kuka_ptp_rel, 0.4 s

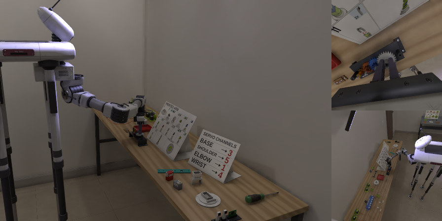R joints 61 79 -95 117 -101 91 -106, 667 -10 81, -1 0 -100, -29 -96 0, 13. Torso joints 658. Base. Camera 3 -1717 741, 43 86 -27, 90 -44 3

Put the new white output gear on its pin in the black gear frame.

GRIP(27.7)
